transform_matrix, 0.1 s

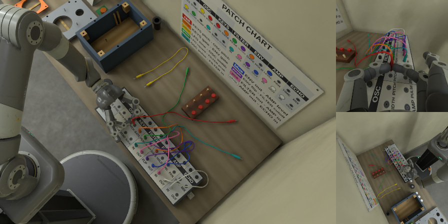R 446 -91 103, -5 -94 -35, -100 5 1, 3, tips 0 -15 159, 30 91 178, 0 11 161, -30 91 178. Base. Camera 311 -425 1184, 23 22 -95, 66 -75 -2
matrix: -0.005 -0.999 -0.047 0.446 -0.350 0.046 -0.935 -0.091 0.937 0.012 -0.350 0.103; gripper: 0.003; thumb: 0.000 -0.015 0.159; index: 0.030 0.091 0.178; middle: 0.000 0.011 0.161; ring: -0.030 0.091 0.178
base: 0.000 0.000 0.000

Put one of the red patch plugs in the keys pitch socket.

matrix: -0.005 -0.999 -0.047 0.446 -0.351 0.046 -0.935 -0.091 0.936 0.012 -0.351 0.104; gripper: 0.000; thumb: 0.000 -0.005 0.152; index: 0.030 0.093 0.177; middle: 0.000 -0.003 0.152; ring: -0.030 0.092 0.177
